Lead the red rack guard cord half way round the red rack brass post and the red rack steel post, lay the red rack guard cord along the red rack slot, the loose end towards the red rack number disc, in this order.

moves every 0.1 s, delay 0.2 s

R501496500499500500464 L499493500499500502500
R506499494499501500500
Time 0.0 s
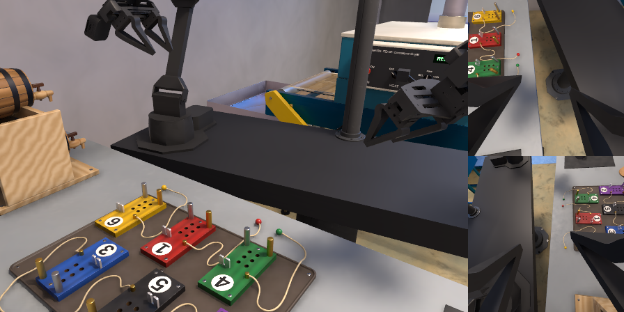C525 R464530440559575469466488407066 L557556383456579541580515557066

R514504485499503500500
R525512473499506500500
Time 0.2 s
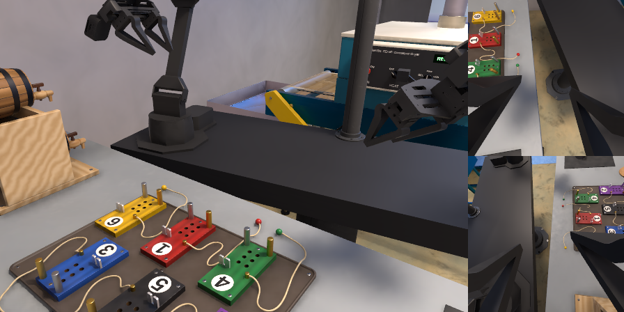C525 R464530440559575469466488407030 L557556383456580541580515557066

R534522463500508499500
R540530458501510499500
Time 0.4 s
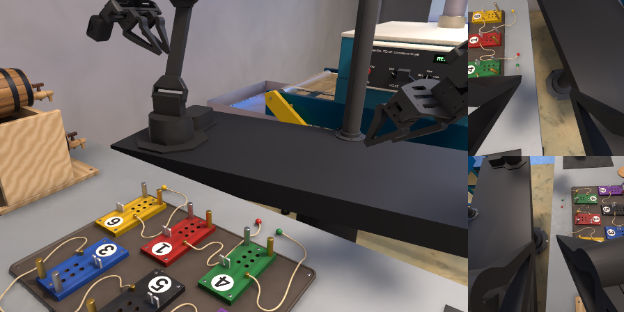C525 R467531437558575467463488408030 L557556383456580541580515557066

R541536456501510499500
R541539456501511499500
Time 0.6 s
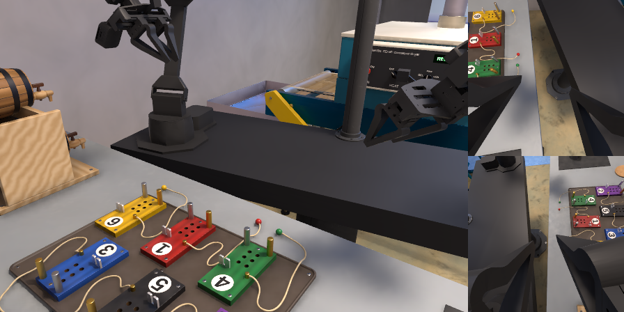C525 R473536431557575465458490410030 L557556383456580541580515557066

R540541456500511499500
R539542457500511499500
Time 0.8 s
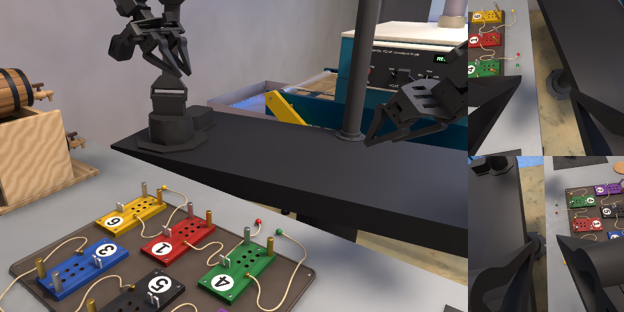C525 R480542424555575463453491412030 L557556383456580541580515557066

R538544458500511499500
R536545459501511499500
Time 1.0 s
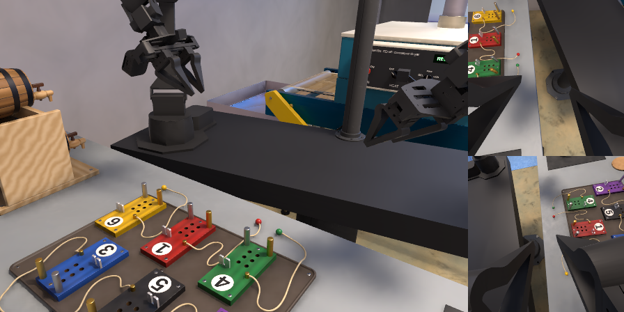C525 R488551415553575459446492416030 L557556383456580541580515557066

R536547460501511499500
R535548461501511499500
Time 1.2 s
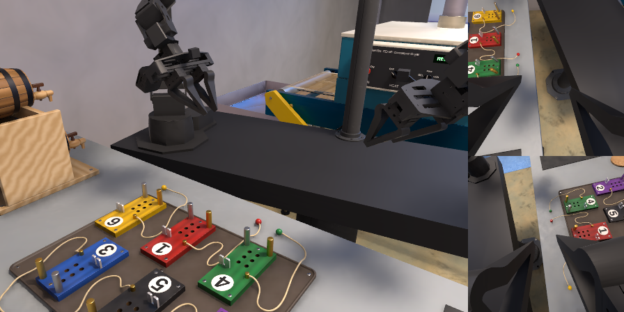C525 R492557410551575458442493419030 L557556383456580541580515557066

R534548461500511499500
R532545463499511499500
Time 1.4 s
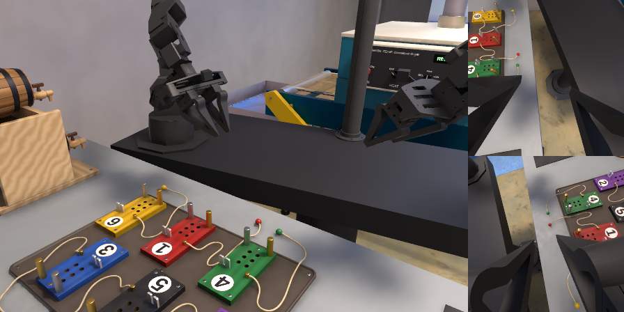C525 R497566405549576456437496422030 L557556383456580541580515557066

R528542465498510498500
R524537471498508498500
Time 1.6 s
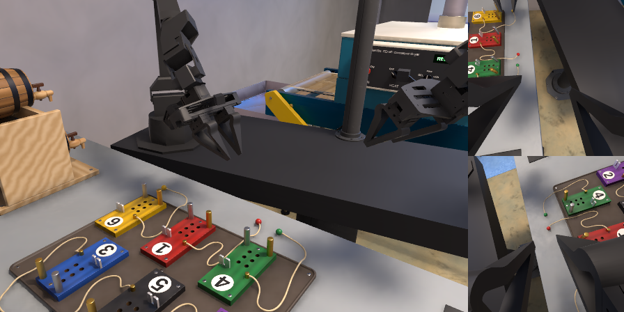C525 R503577398545576454432497427030 L557556383456580541580515557066

R518531477
R513520483498503499500
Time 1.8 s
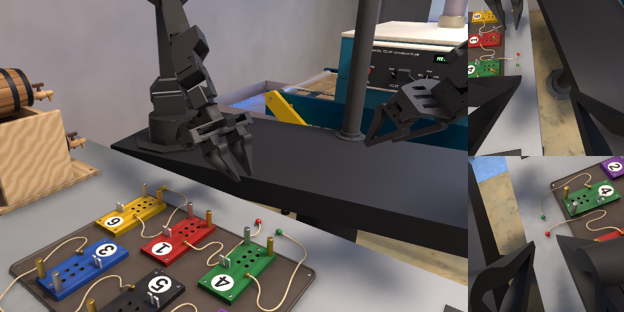C525 R507584395544576452429497430030 L557556383456580541580515557066

hold
hold
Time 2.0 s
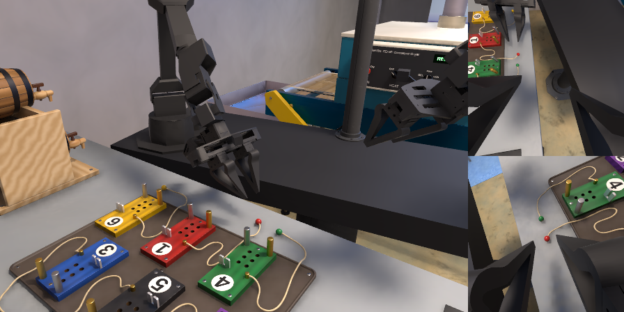C525 R508588393543576452428497430030 L557556383456580541580515557066

hold
R503493494
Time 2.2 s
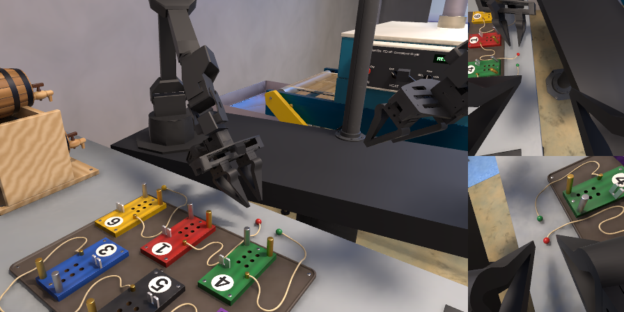C525 R509590393543577452428497431030 L557556383456580541580515557066

R505498493
R507504491497501498500
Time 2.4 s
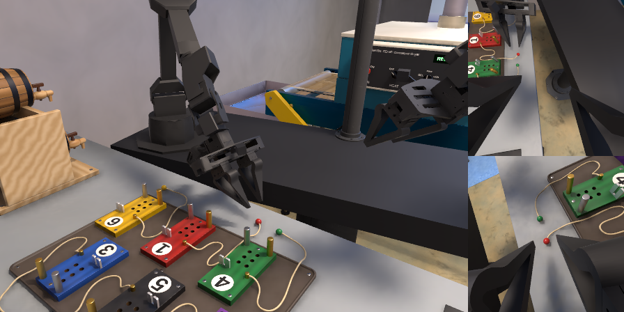C525 R509590392543576452428497431030 L557556383456580541580515557066

R509510490
R509514490497502498500
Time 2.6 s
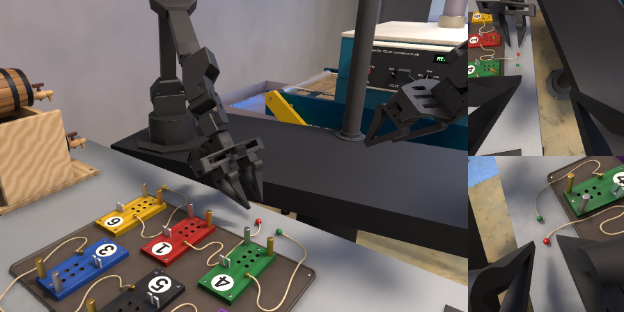C525 R509592392543576452428497431030 L557556383456580541580515557066

R508512490
R507508491497502497500
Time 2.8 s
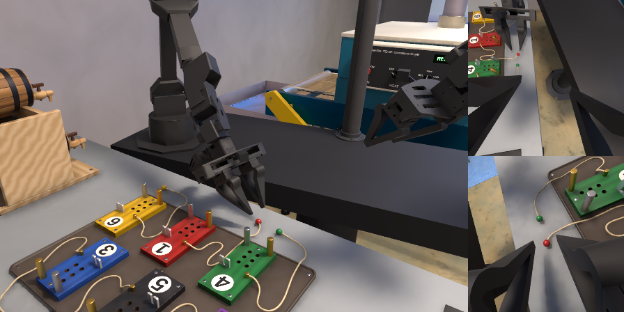C525 R510595391543576451428497431030 L557556383456580541580515557066

R506502493
hold
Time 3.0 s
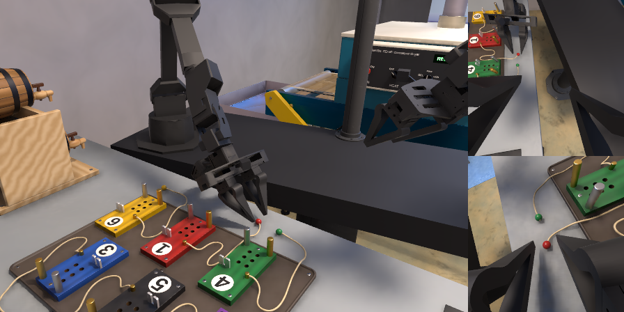C525 R511597391543575451427497432030 L557556383456580541580515557066

R503495495499502498500
R502495496
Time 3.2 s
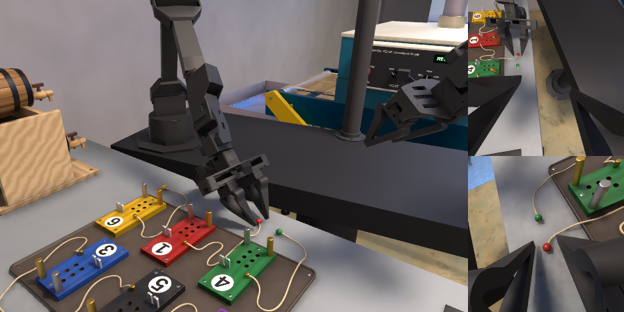C525 R511598390544574450427497432030 L557556383456580541580515557066

hold
R502494497
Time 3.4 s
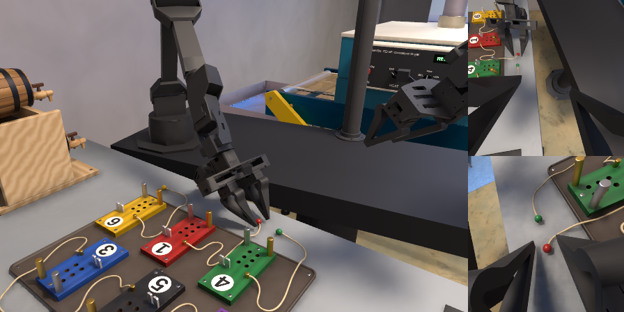C525 R512598390544575450426498433030 L557556383456580541580515557066

R500495498
R498497500
hold
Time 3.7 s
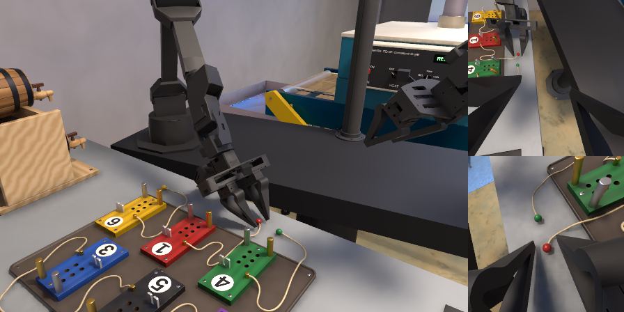C525 R512598390544575450426498432030 L557556383456580541580515557066

hold
hold
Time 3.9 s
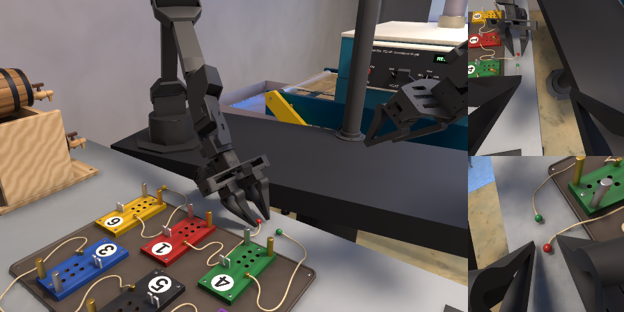C525 R511599390544574450427497432030 L557556383456580541580515557066

hold
hold
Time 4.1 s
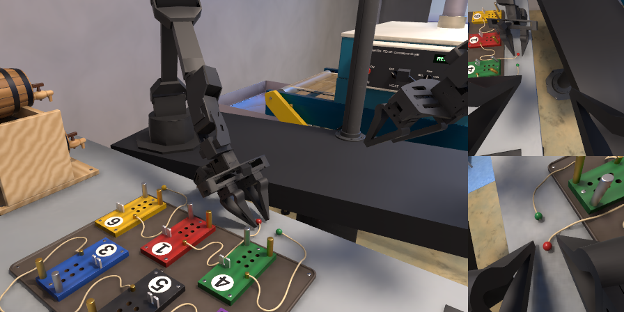C525 R511599391544574450427498432030 L557556383456580541580515557066

R498495498499501500470
hold
hold
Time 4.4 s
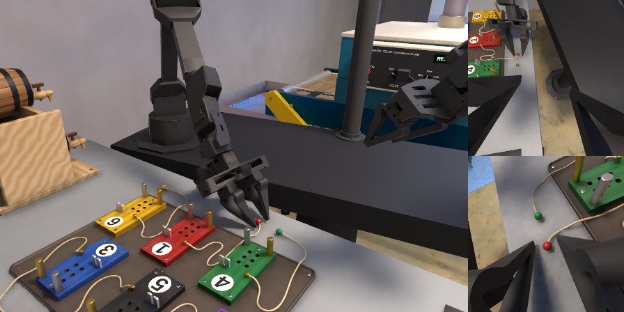C525 R511599391544574450426498432010 L557556383456580541580515557066

R499494498498500500500
R499490499
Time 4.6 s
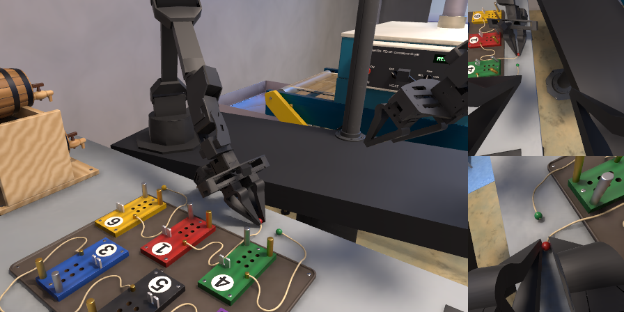C525 R511599391544575450426498432010 L557556383456580541580515557066

R499482500
R499470506498500499500
R501455513495499497500
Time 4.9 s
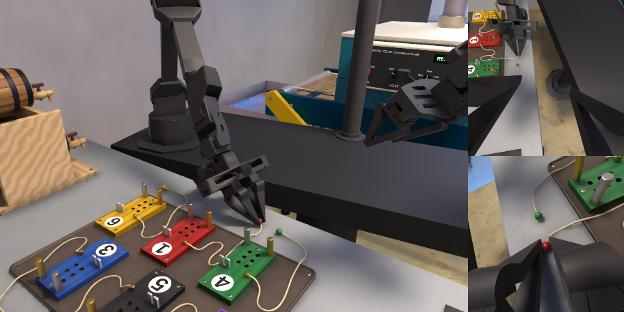C525 R511599391544575450426498433010 L557556383456580541580515557066

R504442520492498496500
R506437526491498494500
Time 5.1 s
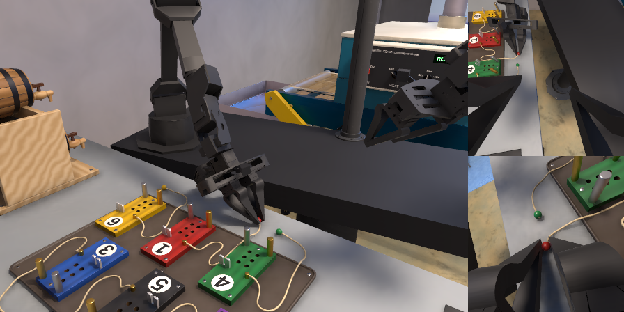C525 R511597392543575450426499433010 L557556383456580541580515557066

R507435530492498493500
R506435532492498493500
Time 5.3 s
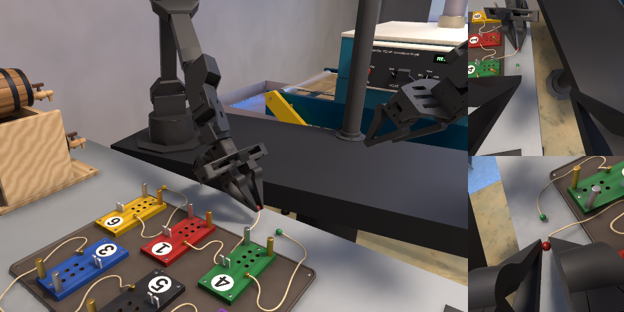C525 R511587396546572447426498433010 L557556383456580541580515557066

R505435531492498493500
R504436530491498494500
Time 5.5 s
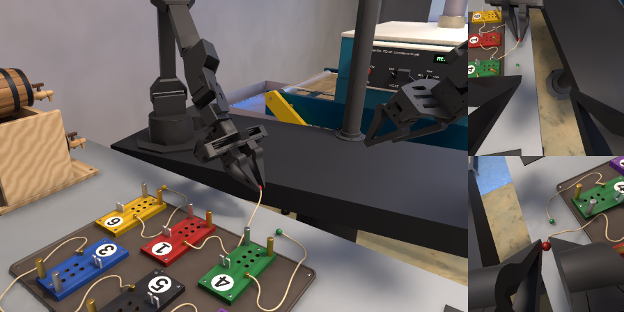C525 R512578401549568446427498432010 L557556383456580541580515557066

R504441526492498494500
R502449520493498495500
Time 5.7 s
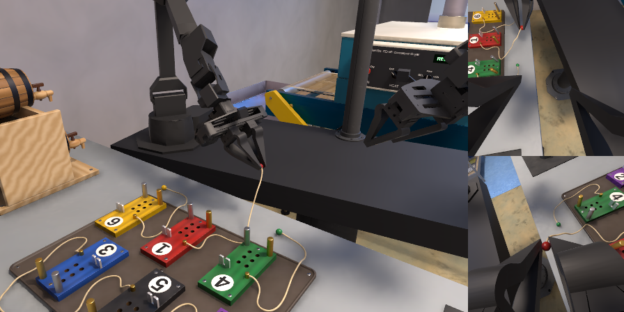C525 R513572404551566444427499432010 L557556383456580541580515557066

R501461514494498497500
R500474508
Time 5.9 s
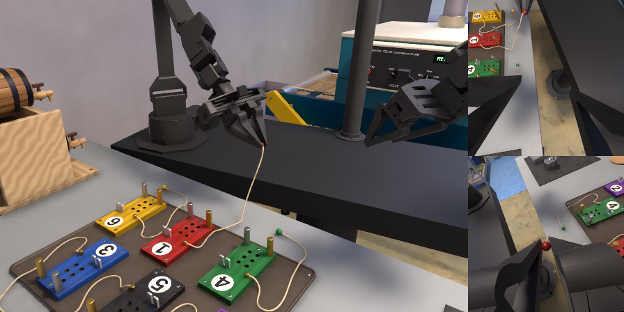C525 R513563408553562442427499432010 L557556383456580541580515557066

hold
hold
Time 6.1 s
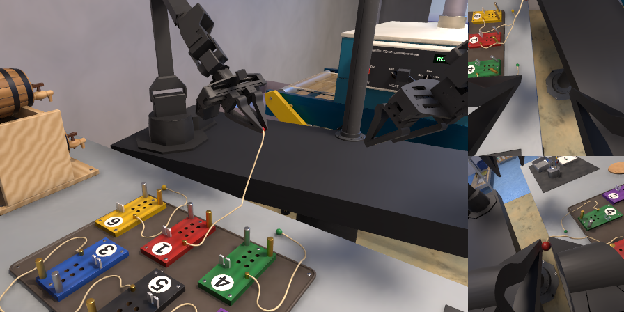C525 R513558410554560441428498431010 L557556383456580541580515557066

hold
hold
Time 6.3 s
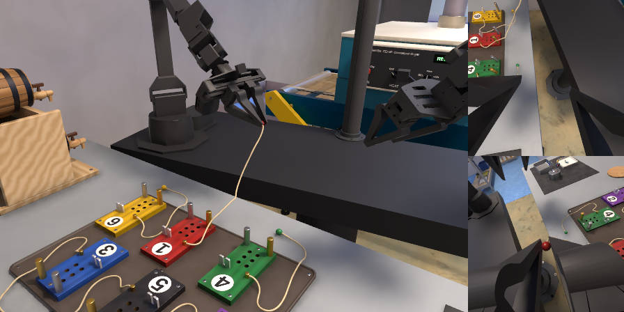C525 R513558411554560441428498431010 L557556383456580541580515557066

hold
hold
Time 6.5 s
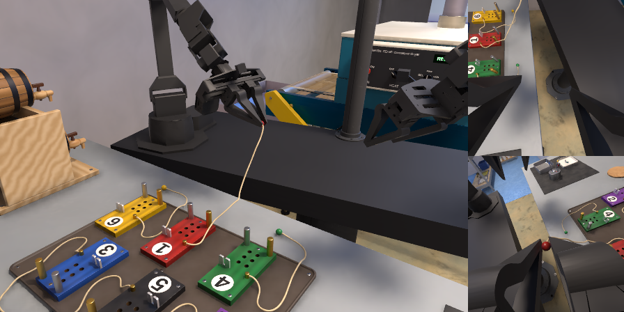C525 R513558411554560441428498431010 L557556383456580541580515557066

hold
hold
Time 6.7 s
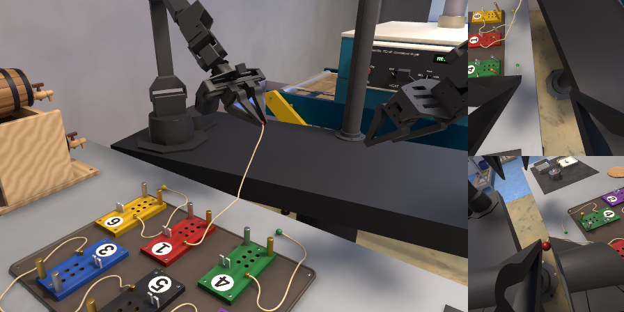C525 R513558411554560441428497431010 L557556383456580541580515557066

hold
hold
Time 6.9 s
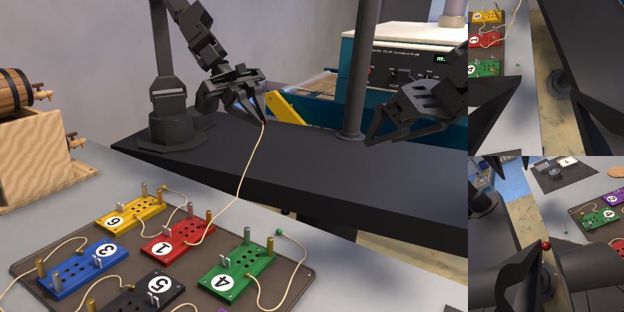C525 R513558411554560441428497431010 L557556383456580541580515557066

hold
hold
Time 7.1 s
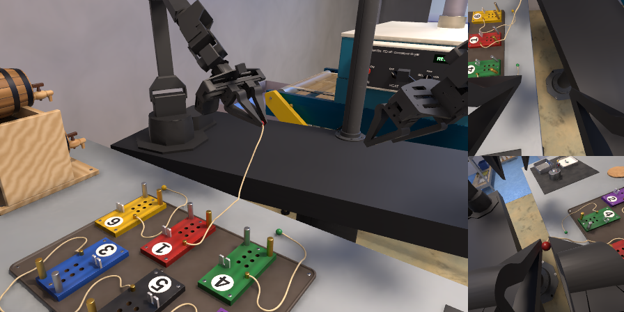C525 R513558411554560441428497431010 L557556383456580541580515557066

hold
hold
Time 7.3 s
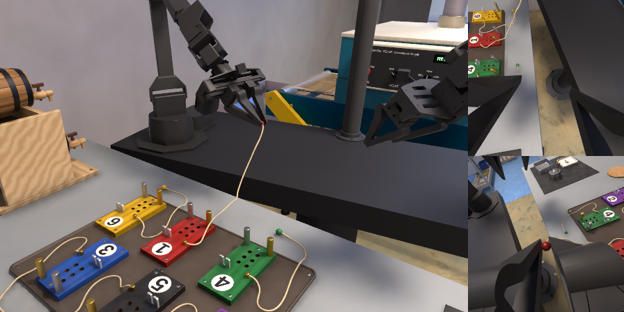C525 R513558411554560441428497431010 L557556383456580541580515557066

hold
hold
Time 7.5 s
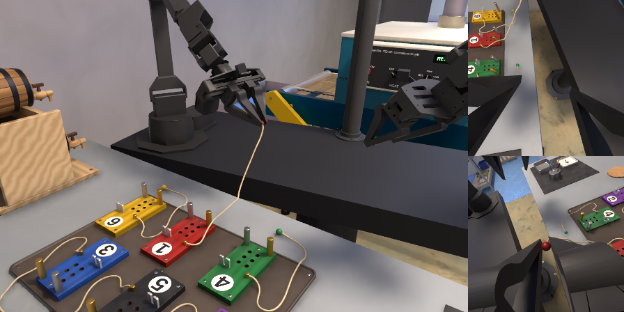C525 R513558411554560441428497431010 L557556383456580541580515557066

hold
hold
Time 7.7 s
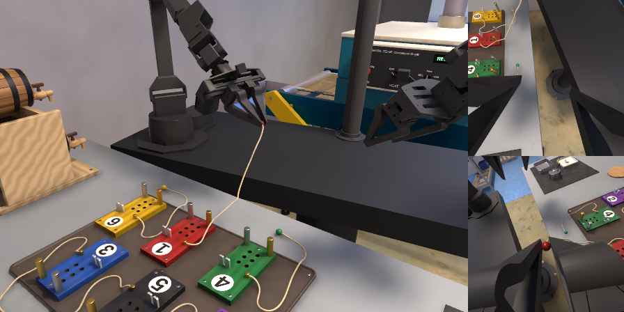C525 R513558411554560441428497431010 L557556383456580541580515557066

R495492508498500499500
R487494515499500500500
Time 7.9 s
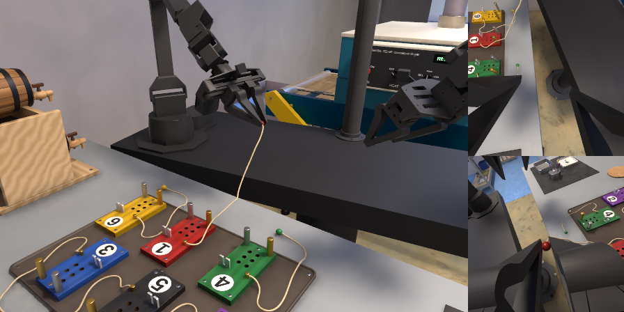C525 R513558411554560441428497431010 L557556383456580541580515557066

R475498522500500501500
R463500524500501502500
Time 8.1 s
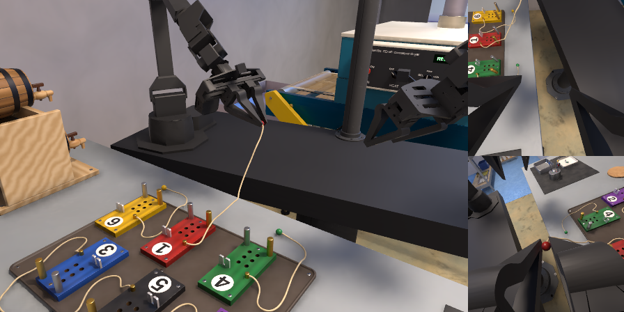C525 R512558413554560442428497430010 L557556383456580541580515557066

R453502521500501502500
R447503516500502502500
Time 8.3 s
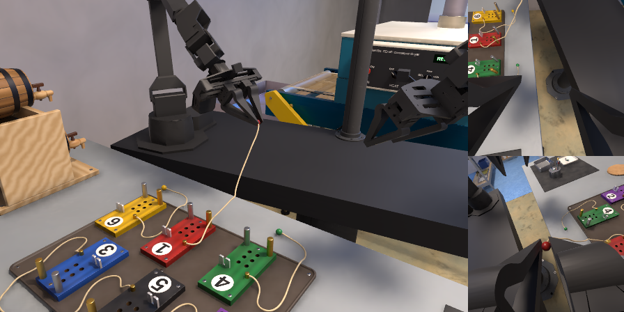C525 R509559415554561442428497430010 L557556383456580541580515557066

R444503508
R443503501500503500500
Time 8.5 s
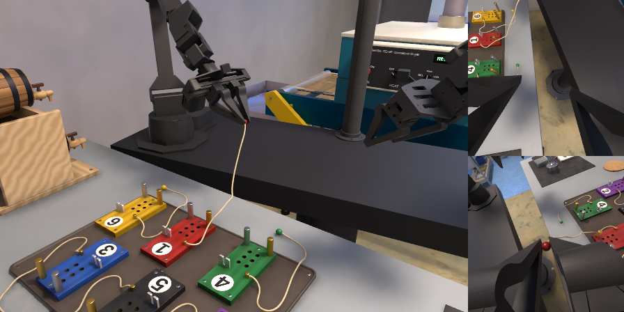C525 R499560419552563442428495430010 L557556383456580541580515557066

R443503493500503499500
R445502486500503498500
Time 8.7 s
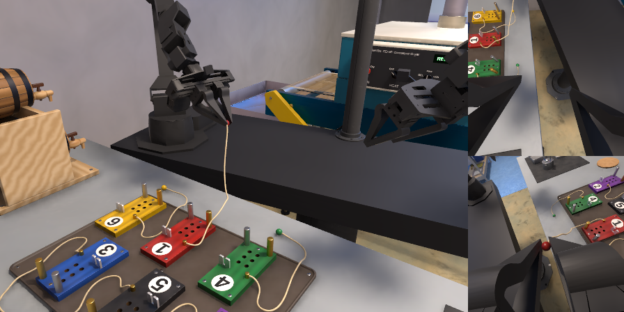C525 R492561420551564442428494431010 L557556383456580541580515557066

R448503478500503497500
R452502470499503497500
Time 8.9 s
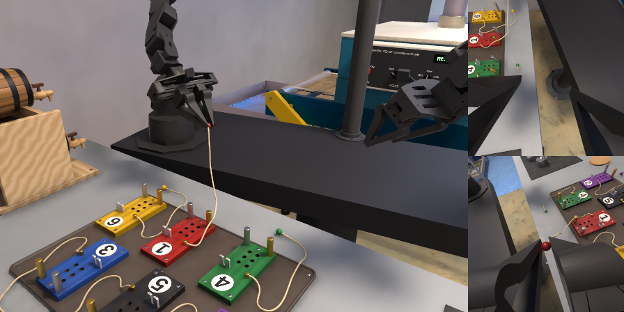C525 R480563418550564441427494432010 L557556383456580541580515557066

R456500462498504497500
R460500456497504497500
